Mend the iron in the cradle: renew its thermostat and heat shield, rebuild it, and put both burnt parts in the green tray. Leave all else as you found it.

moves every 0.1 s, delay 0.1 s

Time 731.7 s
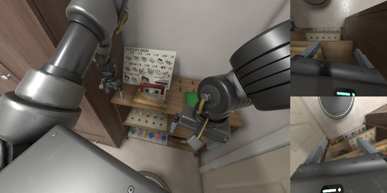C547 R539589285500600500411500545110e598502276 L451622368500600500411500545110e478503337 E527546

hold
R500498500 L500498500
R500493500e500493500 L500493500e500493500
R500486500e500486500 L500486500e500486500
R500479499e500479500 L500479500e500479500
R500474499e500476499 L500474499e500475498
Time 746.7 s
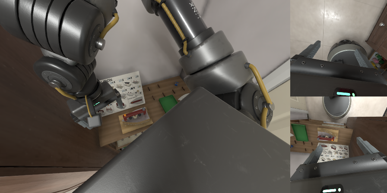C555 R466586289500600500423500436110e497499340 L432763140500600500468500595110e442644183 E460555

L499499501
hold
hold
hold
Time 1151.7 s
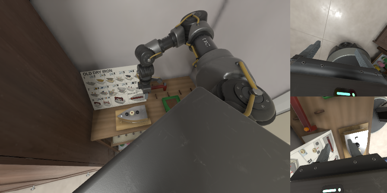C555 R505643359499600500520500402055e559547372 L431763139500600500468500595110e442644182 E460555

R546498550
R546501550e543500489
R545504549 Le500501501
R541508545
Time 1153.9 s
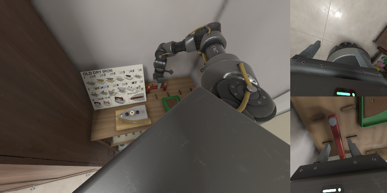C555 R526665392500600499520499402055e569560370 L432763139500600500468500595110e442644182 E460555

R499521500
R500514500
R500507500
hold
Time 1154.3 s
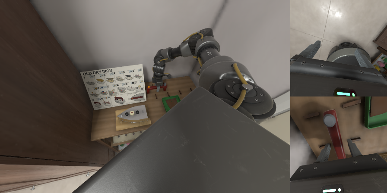C555 R526672392500600499520499402055e567563370 L431763139500600500468500595110e442644182 E460555

hold
R500499500501500500460
R500500500501500500460
R500500500500500500460
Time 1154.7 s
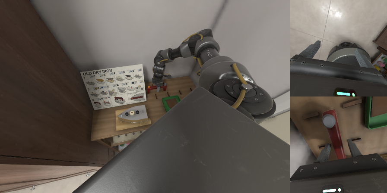C555 R526672392500600500520500402054e567563369 L431763139500600500468500595110e442644182 E460555

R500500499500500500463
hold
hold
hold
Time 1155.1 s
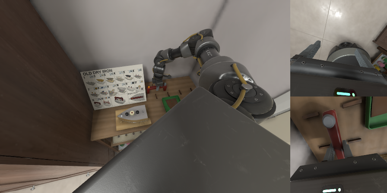C555 R526672392500600500520500402025e567563369 L431763139500600500468500595110e442644182 E460555

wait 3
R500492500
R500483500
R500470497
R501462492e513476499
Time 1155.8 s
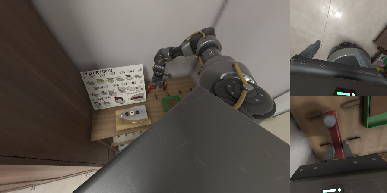C555 R526667391500600500520500402026e570560369 L431763139500600500468500595110e442644182 E460555

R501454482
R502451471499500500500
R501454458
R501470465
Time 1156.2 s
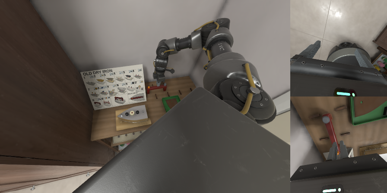C555 R526649381499600500520500402010e578551367 L431763139500600500468500595110e442644182 E460555

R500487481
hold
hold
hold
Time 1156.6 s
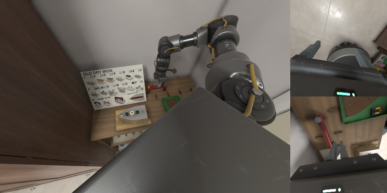C555 R526645376500600500520500402010e580550367 L432763139500600500468500595110e442644182 E460555

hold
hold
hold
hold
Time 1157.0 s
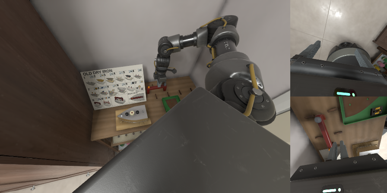C555 R526645376500600500520500402010e580550367 L431763139500600500468500595110e442644182 E460555

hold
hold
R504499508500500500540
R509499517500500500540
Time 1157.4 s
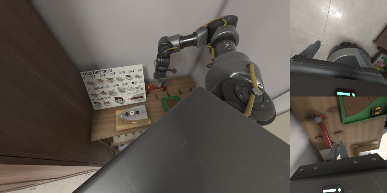C555 R527645377500600500521500402010e580550367 L431763139500600500468500595110e442644182 E460555

R516500529500500500540
R520502535500500500540
R519509534501500500500
R514516526
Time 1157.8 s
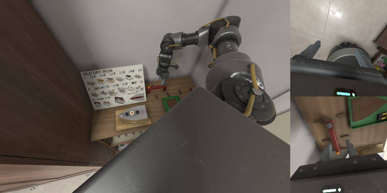C555 R533646389500600499520499402055e582550366 L431763139500600500468500595110e442644182 E460555

R508519515
R504516506
R501509501
hold
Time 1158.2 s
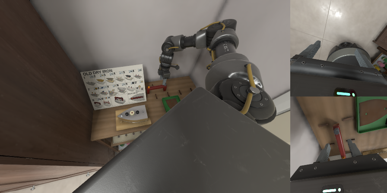C555 R536653393500600500521500402055e581553366 L431763139500600500468500595110e442644182 E460555

hold
hold
hold
R492503498
R485508497
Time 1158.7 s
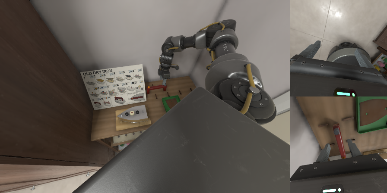C555 R536653393500600500520500402055e581553366 L431763139500600500468500595110e442644182 E460555

R479515495
R478521496e477509507
R482527496e477510506
R488529498e481514504
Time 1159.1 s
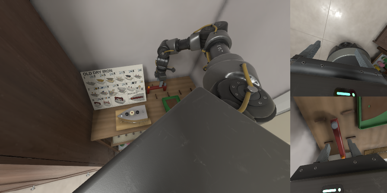C555 R528659392500600500521500402055e572557369 L431763139500600500468500595110e442644182 E460555

R495529498
R498527499
R500520500
R500513500
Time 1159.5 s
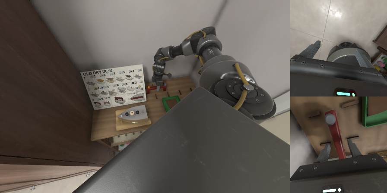C555 R525671391500600500520500402055e568563369 L431763139500600500468500595110e442644182 E460555

R500506500500499500500
hold
R500500500
R500500500500500500460
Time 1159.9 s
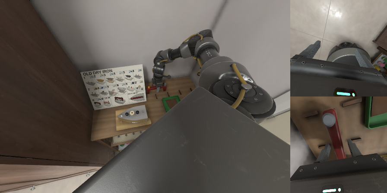C555 R525673391500600500521500402055e567564369 L431763139500600500468500595110e442644182 E460555

R500500500500500500460
R500500500500500500460
R500500500500500500471
hold
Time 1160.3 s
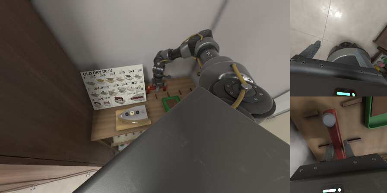C555 R525673391500600500521500402025e567564369 L431763139500600500468500595110e442644182 E460555

hold
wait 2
R500492500
R500483499
R500471497
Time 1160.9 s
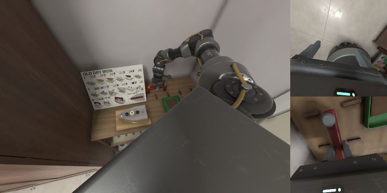C555 R525670391500600500521500402025e568562369 L431763139500600500468500595110e442644181 E460555

R501462492
R501454482
R501450471e523474495
R501453458e522476494
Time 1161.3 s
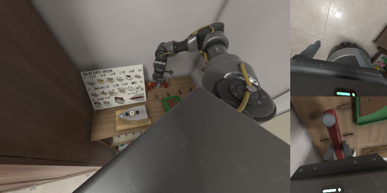C555 R526654385500600501521501402025e576554368 L431763139500600500468500595110e442644181 E460555

R500458450e518481494
R496467443e509486497
R491474440499501500500e497488501
R482482439e478489507 Le500500500
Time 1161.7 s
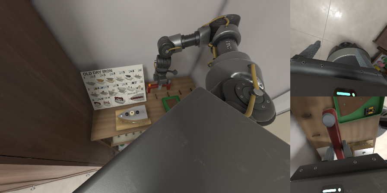C555 R524640364500600501521501402025e580548367 L431763139500600500468500595110e442644182 E460555

R474487441e459485512
R464493445e437488514
R456498451e423493512
R448504458e414500507
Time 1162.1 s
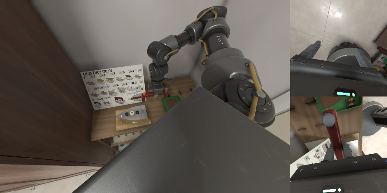C555 R512636343500600501520501402025e559543372 L431763139500600500468500595110e442644182 E460555

R444508466e417503501
R444511474
R448513480
R455515486
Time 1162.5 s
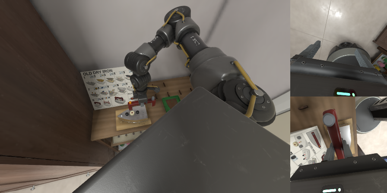C555 R491640332500600500520500402025e529546371 L432763139500600500468500595110e442644182 E460555

R463517491
R474519495
R484519497
R493516498
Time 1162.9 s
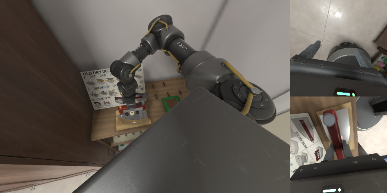C555 R479648329500600500520500402025e518552368 L432763139500600500468500595110e442644182 E460555

R498512500
hold
hold
hold
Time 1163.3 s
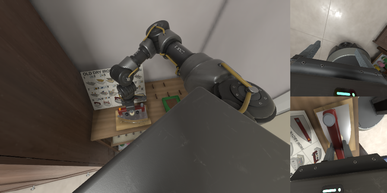C555 R478651329500600500520500402025e517555367 L432763139500600500468500595110e442644182 E460555

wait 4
R500500500
R499501500
R499503500
R499504500
R499505500
